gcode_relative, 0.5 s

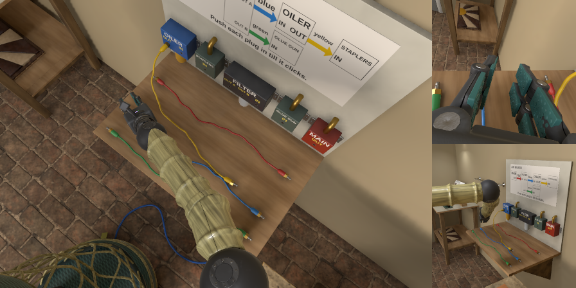R 647 397 908, 5 84 -54, 100 -5 1, 30. Camera 591 -126 1851, 21 24 -95, 81 -59 3

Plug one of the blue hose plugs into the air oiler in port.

G91 G1 X-20.4 Y-13.1 Z-44.3 A2.1 B-0.1 C16.2 S30.0
